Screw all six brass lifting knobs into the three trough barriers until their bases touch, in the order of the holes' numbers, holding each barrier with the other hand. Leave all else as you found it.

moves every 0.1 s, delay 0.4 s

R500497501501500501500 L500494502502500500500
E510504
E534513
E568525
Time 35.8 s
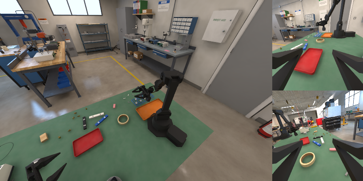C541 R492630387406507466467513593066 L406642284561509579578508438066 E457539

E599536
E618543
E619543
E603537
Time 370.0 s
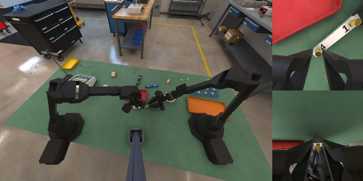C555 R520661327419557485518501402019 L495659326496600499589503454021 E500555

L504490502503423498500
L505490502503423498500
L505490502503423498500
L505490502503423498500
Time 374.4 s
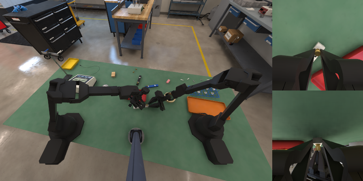C555 R520661327419557485518501402019 L495659326497600499438499578010 E500555

L502491503499576498500
L502491503499577498500
L502491503499577498500
L502491503499577498500
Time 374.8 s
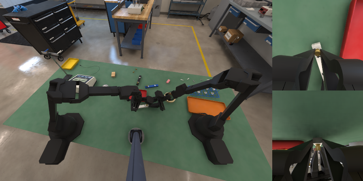C555 R520661327419557485518501402019 L495659326497600499523502597010 E500555

L502491504499577498500
L502491504499577498500
L503491504499577498500
L503491504499576497500
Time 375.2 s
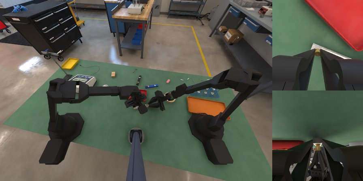C555 R520661327419557485518501402019 L495659326496600499590504543010 E500555

L503491504499572497510
L503491504500551497500
L503491503500528498500
L503491503501510498500
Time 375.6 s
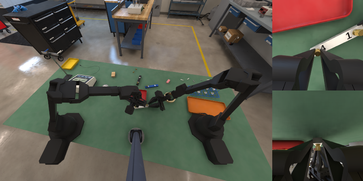C555 R520661327419557485518501402019 L495659326496600499590503456010 E500555

L503491503501499498500
L503491503502476498500
L503491503502451498500
L503491502503433498500
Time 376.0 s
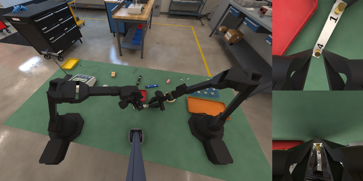C555 R520661327419557485518501402019 L495659326496600499553501415020 E500555

L503491502503426498500
L503491502503423498500
L503491502503423498500
L503491502503423498500
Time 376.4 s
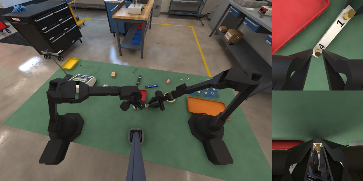C555 R520661327419557485518501402019 L495659326496600499577503436021 E500555

L503491502503423498500
L503491502503423498500
L503491502503423498500
L503491502503423498500
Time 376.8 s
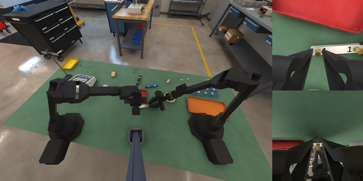C555 R520661327419557485518501402019 L495659326496600499598504520021 E500555

L503491502503423498500
L503491502503423498500
L504491502503423498500
L504491502503423498500
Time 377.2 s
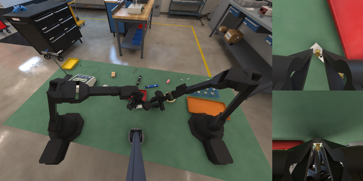C555 R520661327419557485518501402019 L495659326496600499546502589021 E500555

L504491502503423498500
L504491502503423498500
L504491502503423498500
L504491502503423498500
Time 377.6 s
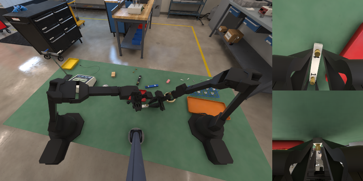C555 R520661327419557485518501402019 L495659326496600499460499592021 E500555

L504491502503422498500
L504491502503422498500
L504491502503423498500
L504491502503423498500
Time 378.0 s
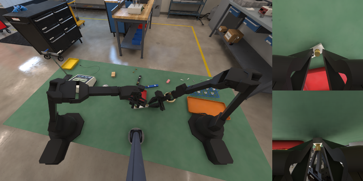C555 R520661327419557485518501402019 L495659326496600499404496526021 E500555

L503491502503423498500
L503491502503423498500
L503491502503427498500
L503491502502448498500
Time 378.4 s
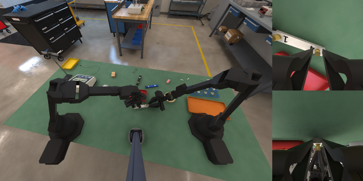C555 R520661327419557485518501402019 L495659326496600499420496440021 E500555

hold
L503491502501490497500
hold
hold
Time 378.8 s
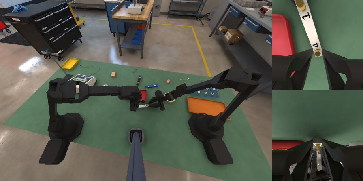C555 R520661327419557485518501402019 L495659326496600499494499400021 E500555

L502490502501499498479
hold
hold
hold
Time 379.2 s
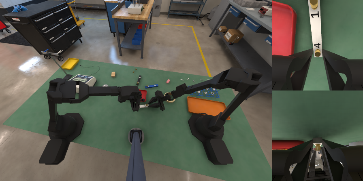C555 R520661327419557485518501402019 L495659326496600499508500400020 E500555

L503490502501503498500
L503490502500524498500
L503490502499549498500
L503490502499567498500
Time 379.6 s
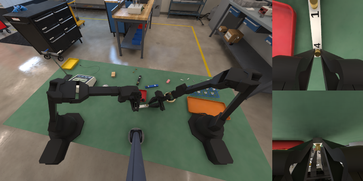C555 R520661327419557485518501402019 L495659326496600499508500400011 E500555

L503490502498574498500
L503491502498576498500
L503491502498576498500
L503491502498576498500
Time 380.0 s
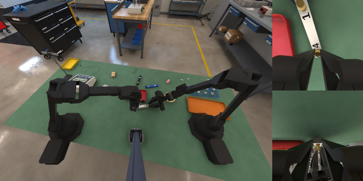C555 R520661327419557485518501402019 L495659326496600499476499403011 E500555

L503491502498577498500
L503491502498576498500
L503491502498577498500
L503491502498577498500
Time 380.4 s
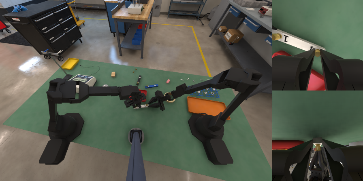C555 R520661327419557485518501402019 L495659326496600499410496457011 E500555

L503491502498576498500
L503491502498576498500
L503491502498576498500
L503491502498576498500
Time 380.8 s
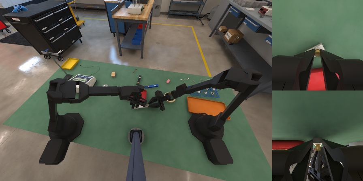C555 R520661327419557485518501402019 L495659326496600499410497544011 E500555

L503491503498577498500
L503491503499577498500
L503491503499577498500
L503491503499576498500
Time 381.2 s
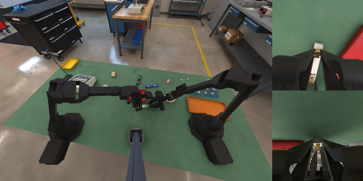C555 R520661327419557485518501402019 L495659326496600499478500598011 E500555

L503491503499577498500
L503491503499577498500
L503491503499577498500
L503491503499577498500
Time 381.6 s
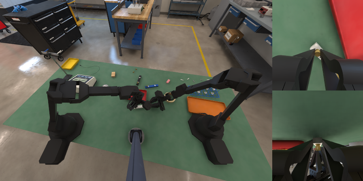C555 R520661327419557485518501402019 L495659326496600499563503578011 E500555

L503491503499577498500
L503491503499577498500
L503491503499572498500
L503491503500552498500
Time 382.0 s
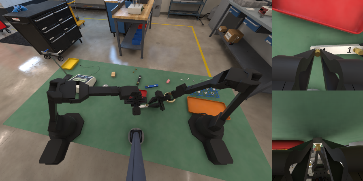C555 R520661327419557485518501402019 L495659326496600499600504500011 E500555

L503491503500528498500
hold
hold
L503491503501502498510
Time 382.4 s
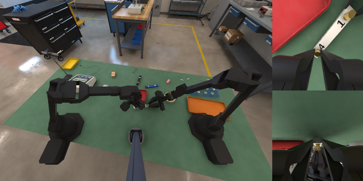C555 R520661327419557485518501402019 L495659326496600499565502424011 E500555

hold
hold
hold
hold
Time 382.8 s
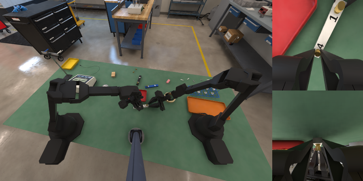C555 R520661327419557485518501402019 L495659326496600499553501415011 E500555

hold
L504482503501498496504
L504474503502495495509
L499468503502484496500
R501499501 L492463503502473496500
R503492503501501500500 L484459504502460494500
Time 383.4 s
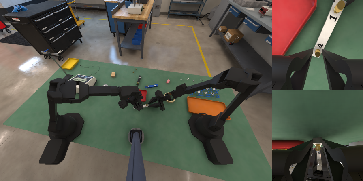C555 R520661327419557485518501402019 L495659326496600499552502415021 E500555

R505483506501501501500 L476456506502452491500
R509471508 L468450509503448486500
R511458512502502503500 L461446511503448483500
R511451523503505504500 L453446509502449480500
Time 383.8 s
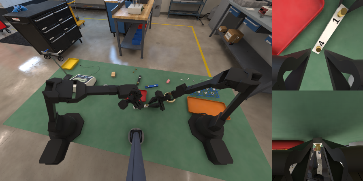C555 R520661327419557485518501402019 L493655326496600499567502426030 E500555

R511450536504508504500 L447449507501449479500
R511453552504512503500 L445457504499448478500
R511457566504515503500 L446464502497446479500
R514468574504517502500 L455474500493443480500
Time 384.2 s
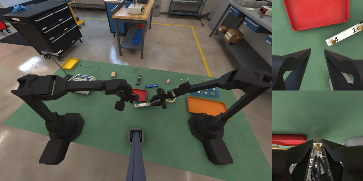C555 R523655329419558486517500401019 L483643328507600503597494475030 E500555

R517479578503517501500 L466481499490440482500
R520487579502518501500 L480488499486438484500
R523495578501518501500 L490491499483436486500
R527500575502518502500 L496493501481435487500
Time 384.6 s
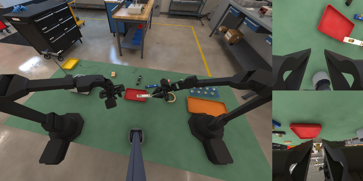C555 R527645343418557496504500400019 L466632329524597510591474534030 E500555

R530505572503517502500 L499493502480434488500
R529513566503516502500 L500493503480434488500
R523519558503513501500 L500493502480434488500
R509524543502509501500 L500493502480434488500
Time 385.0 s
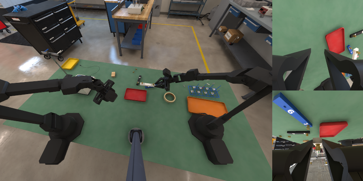C555 R534643366419558512486501401019 L459630328529595514541475588030 E500555

R495526530 L500493502480434488500
R488523519 L500493502481436488500
R486518512502501502500 L500493502482441489500
R488510507 L501493502486452490500
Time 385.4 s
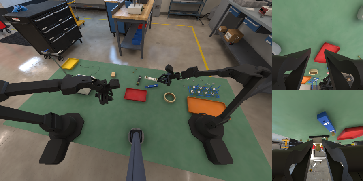C555 R543650384422558525470501405019 L458630328529595514466497594030 E500555

R491504505 L501493502490465492500
L501493502495479494500
hold
R496495504
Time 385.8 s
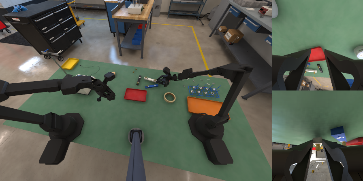C555 R541660389423558527467501406019 L458630328529595514414520546030 E500555

hold
R496495504502499501511 L500492501501499498500
hold
hold
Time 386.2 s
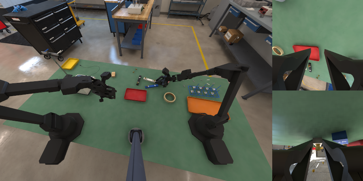C555 R541661389423557528467501406019 L459630328530594514406526523030 E500555

hold
hold
hold
R501484503502500501500 L508490509502500497500
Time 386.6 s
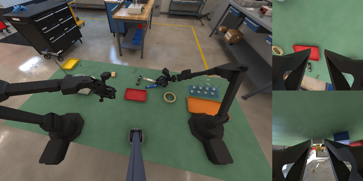C555 R540662389423557528467501406030 L458630328529595514406526523030 E500555

R505473502503500501500 L516488518504501497500
R507461497504497500500 L527485532506503497500
R505451491508492498500 L534484544507503497500
R494449479513480493500 L538485554508504497500
R483452467519469488500 L540487560509504497503
R478458457524458482500 L540489565510504497500
R478462453528453477500 L540492567510504497500
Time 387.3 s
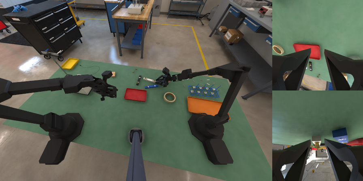C555 R541659389423558527468501405030 L461629331530594515406526524030 E500555

R489466457530452473500 L537495568510504497500
R499467465533453471500 L534497569511504498500
R508465476535456469500 L530499571511504498500
R514462487537459469500 L527501572511504499500
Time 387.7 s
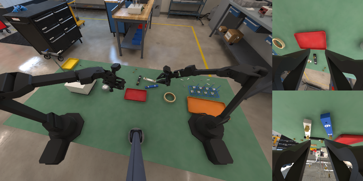C555 R539648379424564514495516401030 L473627347531593521408524531033 E500555

R517458498537464470500 L522504572511504499500
R518455506537468472500 L517507572511504499500
R516456511532476478500 L513510571512504499500
R512460511526483484500 L510512570512504500500
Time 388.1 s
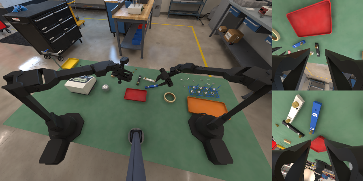C555 R538642366445583501552536422030 L483630367532591527410521538033 E500555

R506468509517491491500 L507514570512504500500
L504515570512504501500
L500515568512503501500
L496513564511503501500
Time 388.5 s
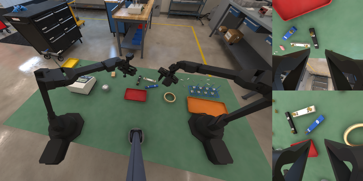C555 R544634364471594517586533462030 L489635388533588534412515544033 E500555

L495508552510502500500
L495502539508502500500
L498495525
hold
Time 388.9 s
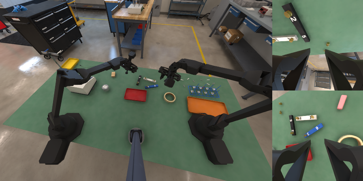C555 R547630366479594526592528473030 L490645408531586541414508550033 E500555

hold
hold
L504492501502500498503
L506501498502501499500
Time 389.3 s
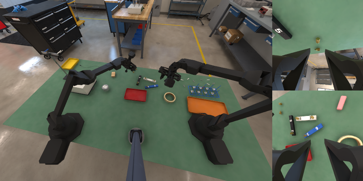C555 R547630366480594526592528473030 L488651421530584545415502552033 E500555

L508509497501501499500
L509515497501500499500
L511511501502500498500
L511505506503500497497
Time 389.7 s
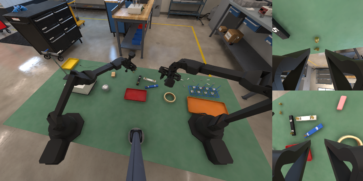C555 R547630366480594526592528473030 L488652422530584546415502552033 E500555

L508500508
L507493510503500497500
hold
L504486507
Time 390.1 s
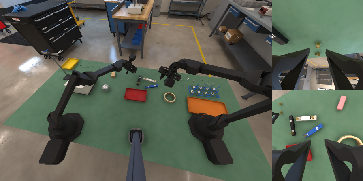C555 R547630366479594526592528473030 L489658421530584546415502552036 E500555

hold
hold
L499485509
L497485512
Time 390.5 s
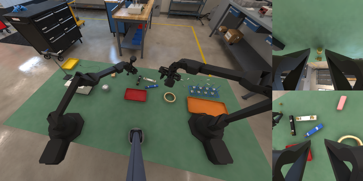C555 R547630366479594526592528473030 L490662422530584545415502553033 E500555

L497486514
L497487513502499498500
hold
hold
hold
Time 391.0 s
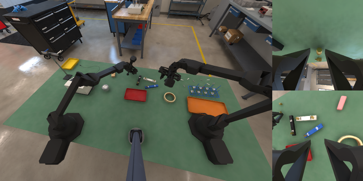C555 R547630366479594526592528473030 L490663423531584545415502553033 E500555

L507484503
L511484500503501498500
L512484499
hold
L511484499
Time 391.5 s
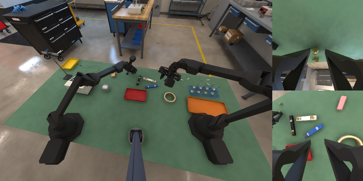C555 R547630366479594526592528473030 L489663424530584545415502552033 E500555

hold
hold
hold
L501475506504500496500
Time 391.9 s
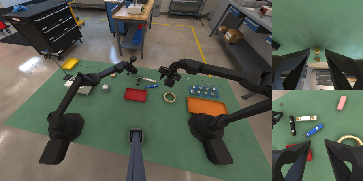C555 R547630366479594526592528473030 L490663424530584545415502553033 E500555

L497467509504499496500
L496466509
L496465510504499496500
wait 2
L502469505505500497467
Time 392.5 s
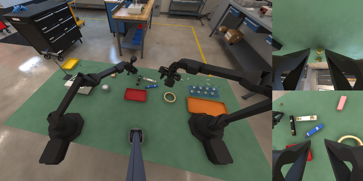C555 R547630366479594526592528473030 L491663423531584545415502553033 E500555

hold
hold
hold
L504468505504500496500
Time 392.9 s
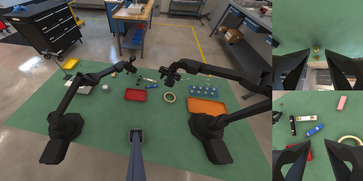C555 R547630366479594526592528473030 L489662424530584545415503552033 E500555

hold
hold
hold
L503464503
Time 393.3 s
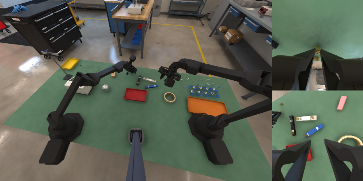C555 R547630366479594526592528473030 L489662424530584546415502552011 E500555

L502458501
L500447495504501497500
L497438488
L491436478
L485441468
L477455459
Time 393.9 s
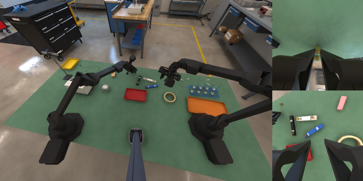C555 R547630366479594526592528473030 L489662424530584545415503552011 E500555

L471471455
L472488458
L476502467
L486516479503501498500
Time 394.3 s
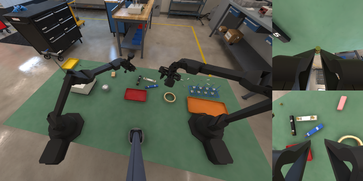C555 R547630366479594526592528473030 L485651418530584545415502553011 E500555

L494524490502501499500
L502517500502500498500
L506511507502500498500
L506505508502500498500
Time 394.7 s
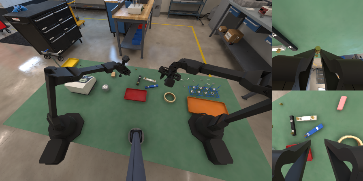C555 R547629366479594526592528473030 L475652405530584545415502552011 E500555

L506498509
hold
hold
hold
